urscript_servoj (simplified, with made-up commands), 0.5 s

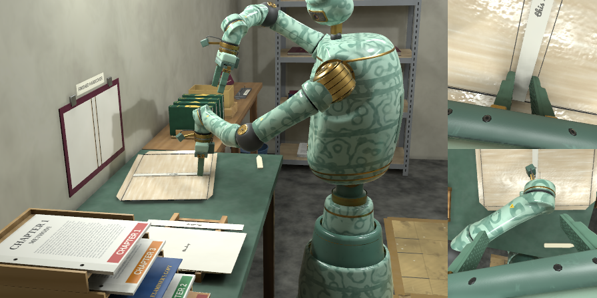R joints 129 6 -101 92 -100 88 -144, 463 57 340, 28 12 -95, 38 -93 0, 110. L joints 59 5 -60 67 77 -112 97, 544 39 14, 10 2 -99, 18 -98 0, 24. Torso joints 337. Base. Camera 34 1959 749, 20 -93 -31, -98 -20 -3
right: servoj([2.2438, 0.1103, -1.7548, 1.6016, -1.7444, 1.5412, -2.5214])
right: rq_move(0)
left: servoj([1.0305, 0.0834, -1.0405, 1.1704, 1.3406, -1.9596, 1.6874])
left: rq_move(200)
set_torso([0.337])
set_base([0.000, 0.000, 0.0000])

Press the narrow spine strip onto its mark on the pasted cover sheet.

left: servoj([1.0447, 0.0902, -1.0310, 1.2002, 1.3777, -2.0079, 1.7209])
left: rq_move(172)
set_base([0.000, 0.000, 0.0001])
